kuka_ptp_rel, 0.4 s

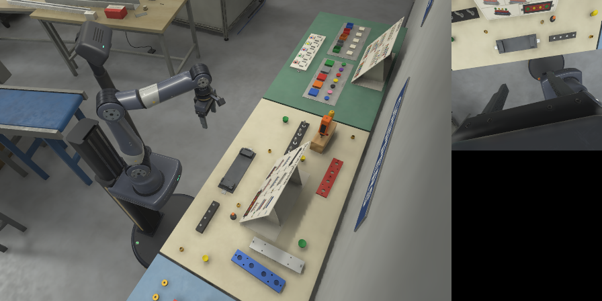R joints -36 9 71 0 100 37, 353 216 451, 0 0 -100, -1 -100 0, 84. Torso joints 577. Base. Camera 787 -514 1356, -27 53 -81, 93 35 -9

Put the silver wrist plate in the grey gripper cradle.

PTP_REL {A1 13.05, A2 6.49, A3 -8.25, A4 0.23, A5 1.30, A6 -12.35}
